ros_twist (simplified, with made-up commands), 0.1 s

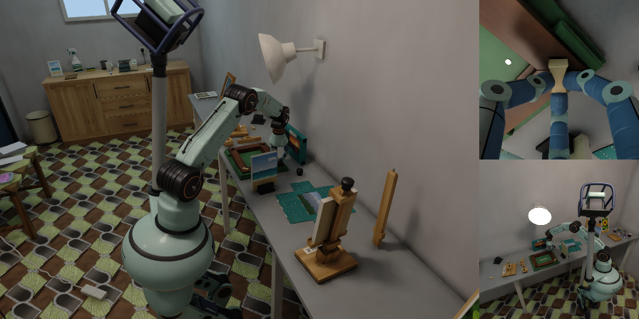R 489 351 859, -1 0 -100, 25 -97 0, 9, tips 0 -13 146, 11 6 146, -10 6 146. Base. Camera -102 -914 1655, 25 83 -49, 95 -31 -4

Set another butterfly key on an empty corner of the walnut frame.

twist: {linear: {x: 0.002, y: -0.002, z: -0.023}, angular: {x: 0.00, y: 0.00, z: 0.00}}
gripper: {position: 0.000}
thumb: {thumb_x: 0.000, thumb_y: 0.000, thumb_z: 0.000}
index: {index_x: 0.000, index_y: 0.000, index_z: 0.000}
middle: {middle_x: 0.000, middle_y: 0.000, middle_z: 0.000}
cmd_vel: {linear: {x: 0.000, y: 0.000}, angular: {z: 0.00}}
